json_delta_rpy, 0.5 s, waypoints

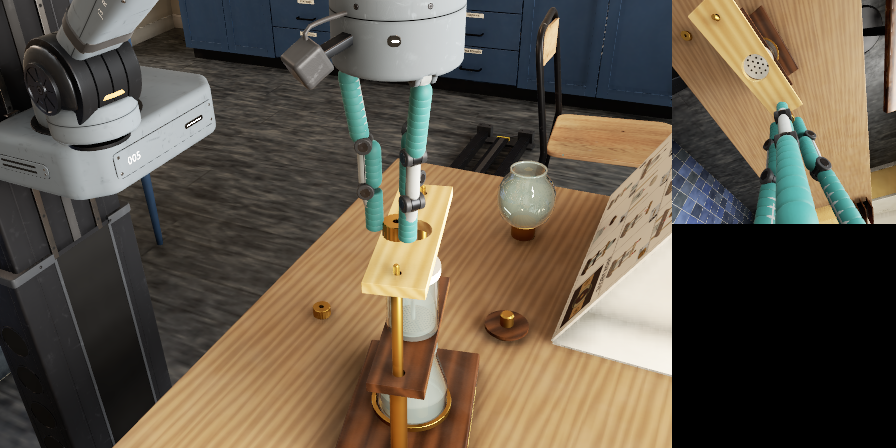R 616 -168 321, -1 -1 -100, 93 37 -1, 22. Camera 835 -647 638, -43 74 -52, 88 48 -6

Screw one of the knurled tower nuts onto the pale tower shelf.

{"arm": {"position": {"x": 0.9, "y": -1.0, "z": -34.7}, "rotation": {"roll": 0.1, "pitch": -0.1, "yaw": 0.0}, "grip": 0.11}}
